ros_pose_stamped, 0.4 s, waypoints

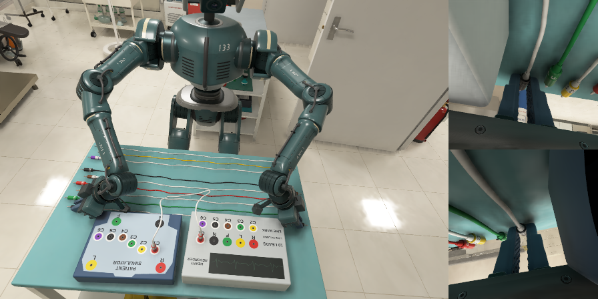R 582 -345 15, -1 -78 -63, 100 0 -1, 10. L 586 337 16, 6 57 -82, -99 11 0, 11. Base. Camera 981 55 708, -71 4 -71, -3 100 9
right_pose: {position: {x: 0.5823, y: -0.3454, z: 0.0154}, orientation: {x: 0.639, y: 0.638, z: -0.307, w: 0.301}}
right_gripper: {position: 0.0104}
left_pose: {position: {x: 0.5858, y: 0.3372, z: 0.0156}, orientation: {x: -0.637, y: 0.710, z: 0.200, w: 0.223}}
left_gripper: {position: 0.0109}
base: {forward: 0.0000, left: 0.0000, turn_left: 0.000}

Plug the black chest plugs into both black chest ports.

right_pose: {position: {x: 0.5805, y: -0.3449, z: 0.0276}, orientation: {x: 0.644, y: 0.639, z: -0.303, w: 0.292}}
right_gripper: {position: 0.0005}
left_pose: {position: {x: 0.5865, y: 0.3362, z: 0.0326}, orientation: {x: -0.642, y: 0.708, z: 0.195, w: 0.221}}
left_gripper: {position: 0.0000}
base: {forward: 0.0001, left: 0.0000, turn_left: 0.000}
